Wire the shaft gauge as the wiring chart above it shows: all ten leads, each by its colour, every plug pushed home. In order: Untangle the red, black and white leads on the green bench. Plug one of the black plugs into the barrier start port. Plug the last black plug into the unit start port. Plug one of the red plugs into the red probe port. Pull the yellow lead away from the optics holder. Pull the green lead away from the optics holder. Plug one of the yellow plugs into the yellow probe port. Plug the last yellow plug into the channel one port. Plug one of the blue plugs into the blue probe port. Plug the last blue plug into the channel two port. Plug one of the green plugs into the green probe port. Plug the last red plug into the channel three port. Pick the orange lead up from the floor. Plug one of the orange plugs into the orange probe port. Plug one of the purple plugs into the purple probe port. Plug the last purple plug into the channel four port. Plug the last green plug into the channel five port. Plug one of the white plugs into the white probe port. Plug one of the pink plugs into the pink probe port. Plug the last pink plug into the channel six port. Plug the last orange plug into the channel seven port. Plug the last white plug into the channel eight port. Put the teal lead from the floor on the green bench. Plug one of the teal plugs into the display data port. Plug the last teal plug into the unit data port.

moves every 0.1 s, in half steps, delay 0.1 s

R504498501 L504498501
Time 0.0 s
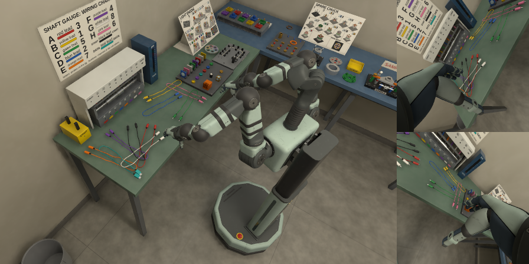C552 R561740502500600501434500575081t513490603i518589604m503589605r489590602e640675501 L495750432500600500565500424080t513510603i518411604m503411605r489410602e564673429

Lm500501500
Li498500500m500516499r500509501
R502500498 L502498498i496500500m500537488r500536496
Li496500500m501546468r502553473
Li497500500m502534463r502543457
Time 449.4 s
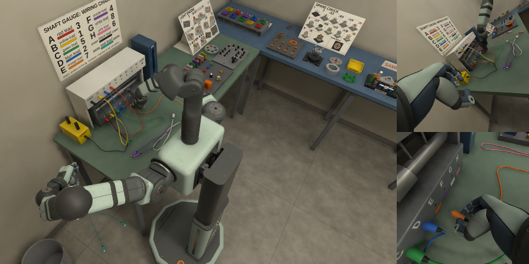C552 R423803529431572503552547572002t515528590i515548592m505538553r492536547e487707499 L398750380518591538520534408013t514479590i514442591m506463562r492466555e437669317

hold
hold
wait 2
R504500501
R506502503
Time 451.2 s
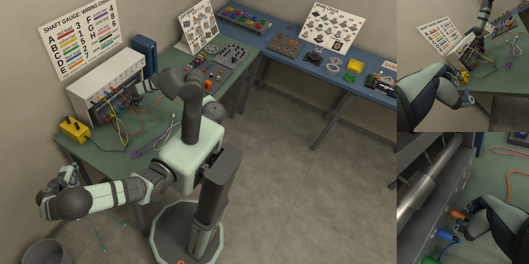C552 R416803534431572502550546573002t514528590i515548592m505538553r492536547e484711497 L398750380518591538520534408013t514479590i514442591m506463562r492466555e437669317

Rt503515492i503485490
R502498502t504516491i504484489
R502496502t504517491
R501494504
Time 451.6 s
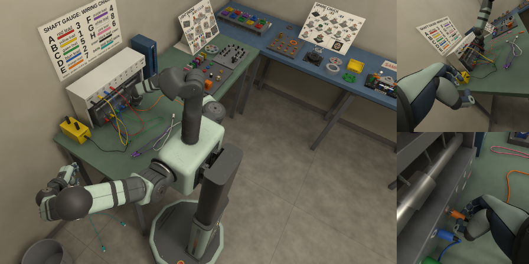C552 R416803534431572502550546573002t514528590i515548592m505538553r492536547e484711497 L398750380518591538520534408013t514479590i514442591m506463562r492466555e437669317

R503494505
R501492506
R497492507
R492492509
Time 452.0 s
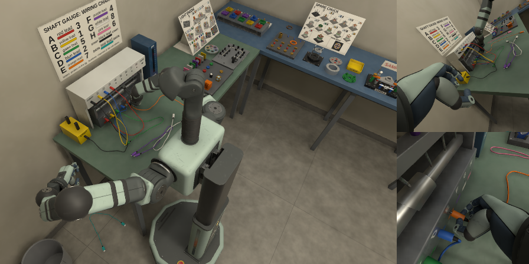C552 R416802534431572502550546573002t514528590i515548592m505538553r492536547e484710497 L398750380518591538520534408013t514479590i514442591m506463562r492466555e437669317

R488494508
R484494507
R482494507
R482492509
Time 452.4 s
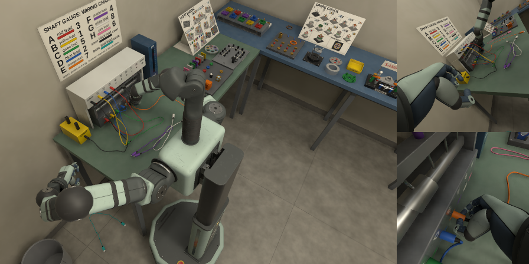C552 R416802535431573502550546573002t514528590i515548592m505538553r492536547e483711496 L399750380518591538520534408013t514479590i514442591m506463562r492466555e436669317

hold
hold
hold
hold
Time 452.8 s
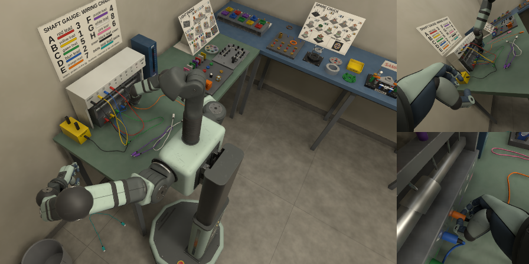C552 R415802535431573502550546573002t514528590i515548592m505538553r492536547e482712495 L399750380518591538520534408013t514479590i514442591m506463562r492466555e436669317

R491496504
R493496505
R495498503
R497498504
hold
R497498504
hold
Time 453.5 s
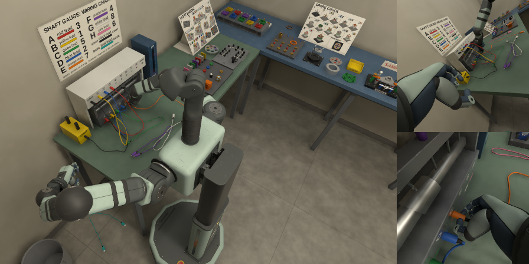C552 R415802535431572502550546573002t514528590i515548592m505538553r492536547e483712496 L398750380518591538520534408013t514479590i514442591m506463562r492466555e436669317

hold
Rt502509496i502491495
Rt500501500i500499500
Rt500499500i500501500
hold
Rt501499500i500501500
hold
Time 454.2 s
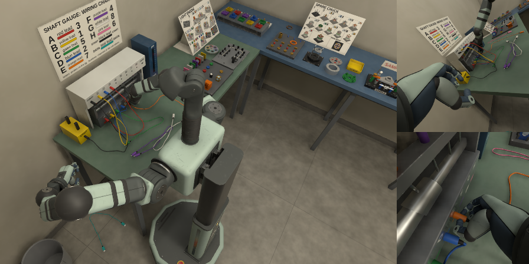C552 R414802536431572502550546573005t513526590i515550592m505538553r492536547e483712496 L398750380518591538520534408013t514479590i514442591m506463562r492466555e437669317

Rt500495500i499505500
Rt500491500i499509499m500499504r500499504
Rt500494500m500500505
Rt500499500i499503499m500500505r500499504
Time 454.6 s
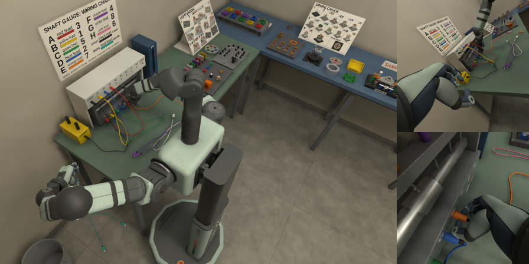C552 R414802536431572502550546573014t514520590i514557592m505537555r492536549e483712496 L398750380518591538520534408013t514479590i514442591m506463562r492466555e437669317

Rt500502500m500500505r500499505
Ri500499500m500499504
Rr500499504
Rm500500502
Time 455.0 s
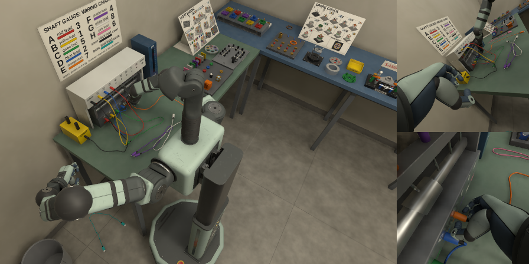C552 R414801536431572502550546573014t514520590i514558591m505536561r492534554e483711496 L398750380518591538520534408013t514479590i514442591m506463562r492466555e437669317

Rm500500502
R506496499t500496500i500504500
R511490498t499492501i499508500m500500502
R521484496t498490501i498510500
R532478492t499489503i499511503m500501500
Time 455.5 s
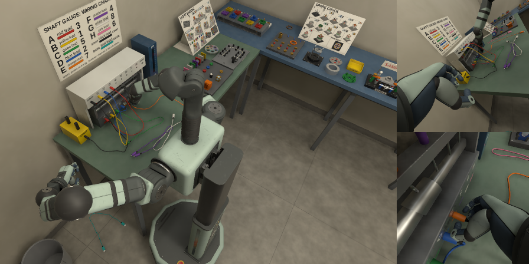C552 R415800535431572502550546573022t513515591i514563591m505536563r492534556e484709497 L398750380518591538520534408013t514479590i514442591m506463562r492466555e437669317

R544474484500498500500t500489507i500509507m500500499
R554472472t500491507i500508507m500500499
R557470458502492498500
R551464447505482497500t500498502
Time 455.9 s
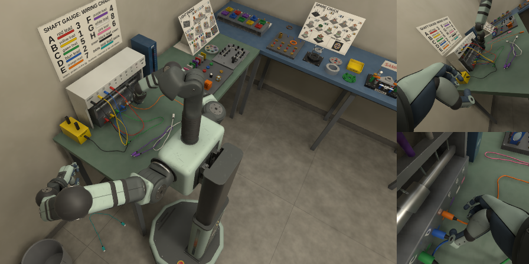C552 R425795531431572501549546574041t512503598i513576598m505537562r492534556e491699501 L398750380518591538520534408013t514479590i514442591m506463562r492466555e437669317

R542458439507474495500
R535452434509468494500
R534450431509464494500
R532448431509464494500
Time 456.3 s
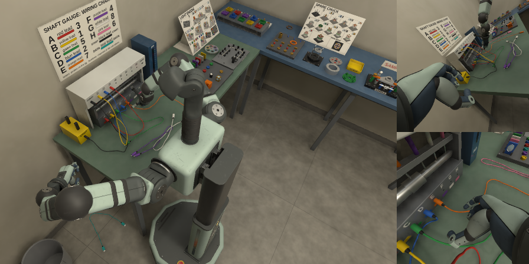C552 R433787518434575492535539585042t513502599i513577599m505537562r492534556e498687501 L398750380518591538520534408013t514479590i514442591m506463562r492466555e437669317

R528454438509468496500
R524462452507474497500
R516478469504484499500
R507490487
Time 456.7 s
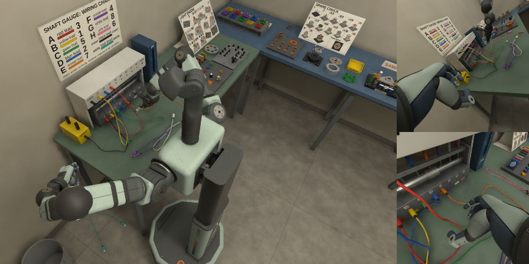C552 R438779507438577484518533592042t513502599i513577599m505537562r492534556e501680499 L398750380518591538520534408013t514479590i514442591m506463562r492466555e437669317

R503498496500498500500
hold
hold
B499504498
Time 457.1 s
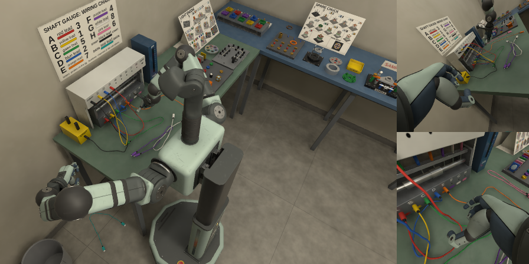C552 R439778505439578483515533593042t513502599i513577599m505537562r492534556e502679499 L398750380518591538520534408013t514479590i514442591m506463562r492466555e436669317

B497515492
B495527485
B494533482
B494528486
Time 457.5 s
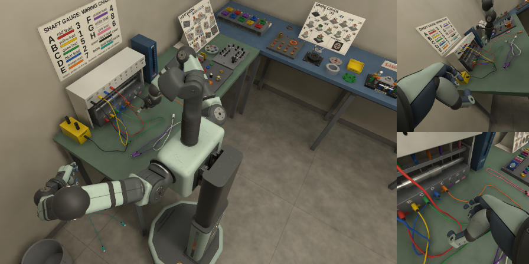C552 R440778503439577484517533593042t513502599i513577599m505537562r492534556e502679494 L397749379519591537518534407013t514479590i514442591m506463562r492466555e433669314

B497515493
hold
hold
hold
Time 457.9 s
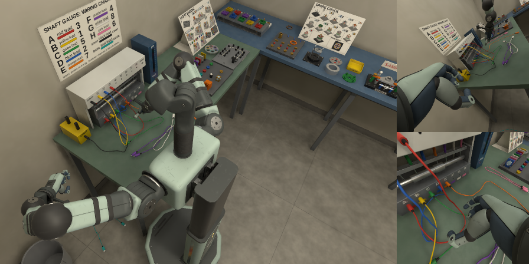C552 R438777495439578486520532593042t513502599i513577599m505537562r492534556e502679488 L392750372520590537516535408013t514479590i514442591m506463562r492466555e428668309

hold
hold
hold
hold
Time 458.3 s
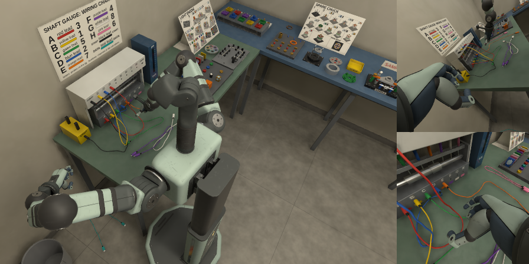C552 R440778497438578486520533592042t513502599i513577599m505537562r492534556e502679488 L393750374520591537515534407013t514479590i514442591m506463562r492466555e428669309

hold
hold
hold
R503502486502492500500
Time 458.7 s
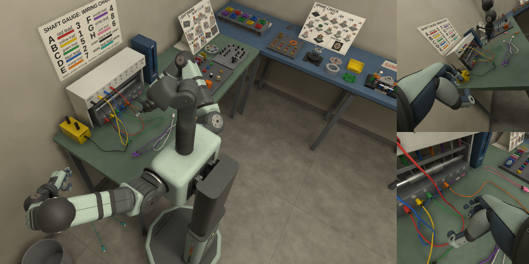C552 R439778497438578486520533592042t513502599i513577599m505537562r492534556e502679488 L393750374520591537516534407013t514479590i514442591m506463562r492466555e428669309

R503504472504484499500
R506510460509476498500
R507514454511470498500
R508516451511466498500
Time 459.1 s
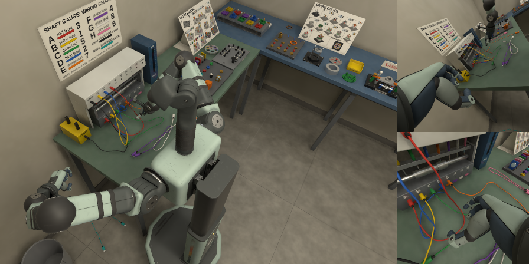C552 R440779491441579482508528596042t513502599i513577599m505537562r492534556e501679487 L393750374520591537515534407013t514479590i514442591m506463562r492466555e428669309

R508516449511464498500
R506516446510464500500
R506516446512464502500
R508516447512466502500
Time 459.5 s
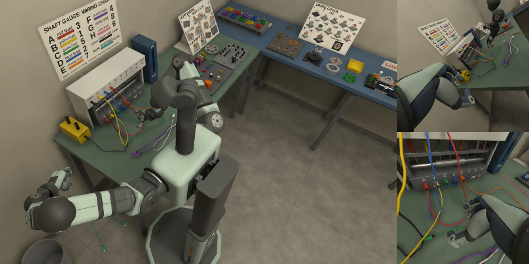C552 R441783480448581474484521596042t513502599i513577599m505537562r492534556e498681487 L393750374520591537516534407013t514479590i514442591m506463562r492466555e428669309

R508516447512466502500
R506516446510464502500
R506516448510464502500
R508516447509464504500
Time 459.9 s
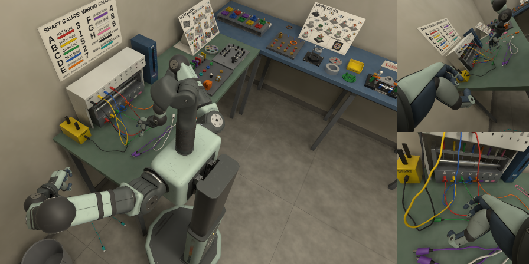C552 R442786470453583469463513592042t513502599i513577599m505537562r492534556e496684487 L393750374520591537516534407013t514479590i514442591m506463562r492466555e428669309

R508516447509464506500
R508516447509466506500
R506520450509466506500
R504528458509472504500
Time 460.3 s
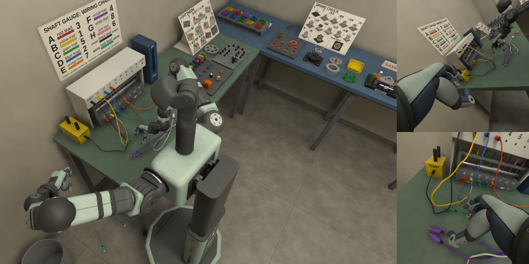C552 R444791457460584463438505578042t513502599i513577599m505537562r492534556e496693491 L393750374520591537516534407013t514479590i514442591m506463562r492466555e428669309

R504536470507480503500
R505538483504488503500e499558516
R505534493e504552513
R504520499
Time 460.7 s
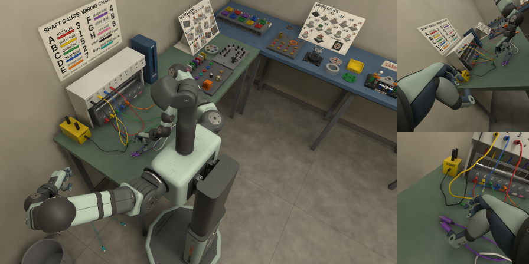C552 R445798452463585462429500570042t513502599i513577599m505537562r492534556e495704494 L393750374520591537516534407013t514479590i514442591m506463562r492466555e428669309

hold
R502500500
hold
R500502500
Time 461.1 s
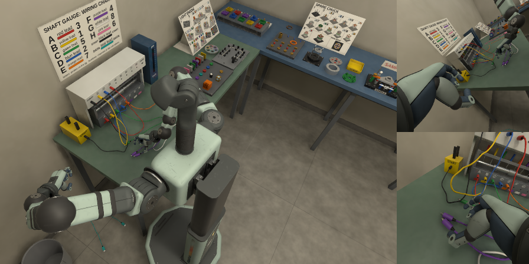C552 R445800452463585462428500570042t513502599i513577599m505537562r492534556e495706494 L393750374520591537516534407013t514479590i514442591m506463562r492466555e428669309

R485506503501500494500
R469510510505502487500
R456514516506504481500
R454518515506506481500
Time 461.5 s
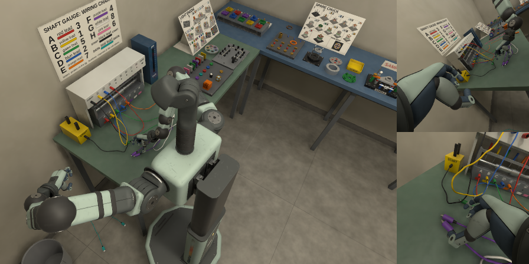C552 R440802453468588464429503570042t513502599i513577599m505537562r492534556e489702489 L393750374520591537515534407013t514479590i514442591m506463562r492466555e428669309

R467522510505504487500
R487524504503502493500
R502526500
R506524499
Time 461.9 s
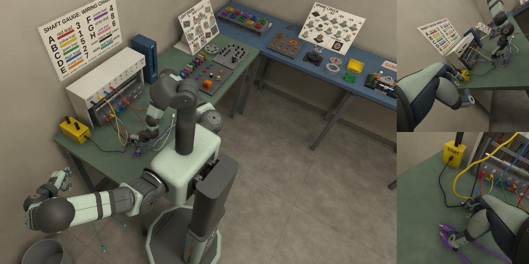C552 R434806455475591467431507572042t513502599i513577599m505537562r492534556e484704485 L393750374520591537516534407013t514479590i514442591m506463562r492466555e428668309

R510518492
R516512483
R521512474i499500501
R524510470i499496502
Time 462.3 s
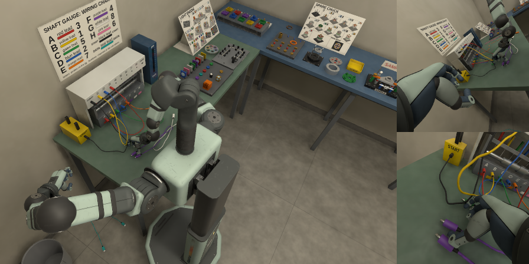C552 R436808453473591468432505573045t513502599i513582598m505537562r492534556e482706485 L393750374520591537515534407013t514479590i514442591m506463562r492466555e428669309

R526510470i499492502
R523510476i499489502
R518510483i499487502
Ri499485502
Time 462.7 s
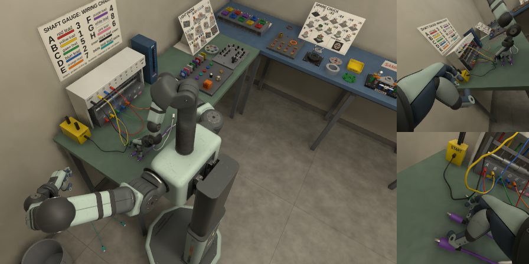C552 R438808449473591469432504573046t513502599i513585598m505537562r492534556e481707484 L393750374520591537516534407013t514479590i514442591m506463562r492466555e428669309

Ri498484502
R509510494i498483502
Ri498483501
R512508492t500503497i499489498
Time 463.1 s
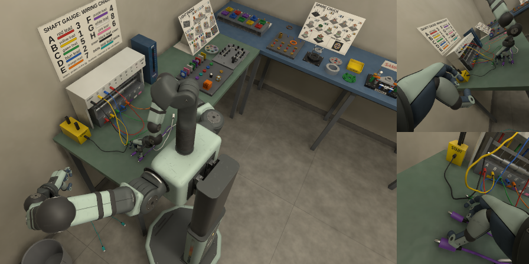C552 R439808449472591469432504573044t513502599i513581599m505537562r492534556e481707483 L393750374520591537515534407013t514479590i514442591m506463562r492466555e428669309

R511500494t500506493i500490493
R509488496t500509492i500491492
R504474501496500501500t501510495i501493495
R509472504497496506500t501510497i501492498
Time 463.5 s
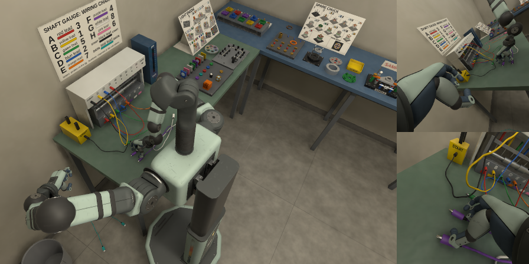C552 R440807448474591468431506572030t513510592i513568592m505537562r492534556e482705484 L393750374520591537516534407013t514479590i514442591m506463562r492466555e428669309

R518478510493492513500t501506499i501495500
R523484517493490517500i500495500
R522488521492492519500i500496500
R517492518495494517500
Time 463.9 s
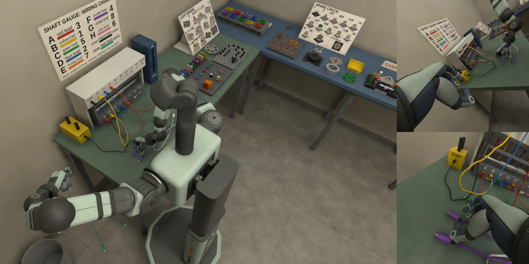C552 R442803450470588463428504569019t514517590i514561592m505537562r492534556e489704490 L393750374520591537515534407013t514479590i514442591m506463562r492466555e428668309

R511496508t500502500
R504498503499498504500
R500498498t500505499i501494498m500500499r500500499
Rt500501500i500499500m500501500r500500499
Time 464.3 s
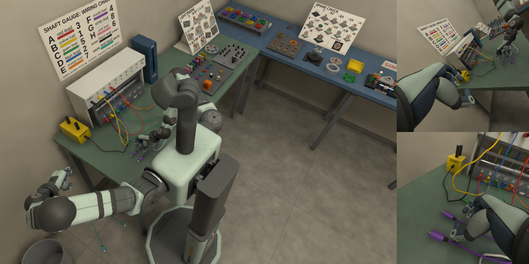C552 R444802452464584460425500567016t514519591i514558592m505536562r492534556e494707494 L393750374520591537515534407013t514479590i514442591m506463562r492466555e428669309

Rt500502499i500498499m500501500
R502500500t500500501i499503501m500500501r500500501 L504498501
R494506497r500500501
R483514491500502500500
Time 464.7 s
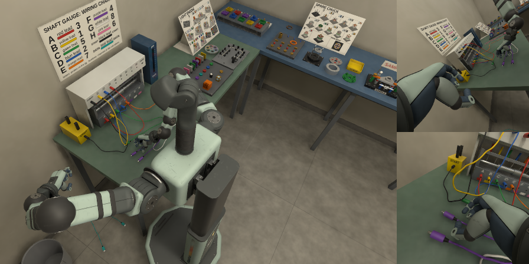C552 R444802452464584460425500567013t514521590i514556591m505537562r492534555e494707494 L393750374520591537516534407013t514479590i514442591m506463562r492466555e428669309

R478522488500504500500
R476524487
R485526491
R495524495
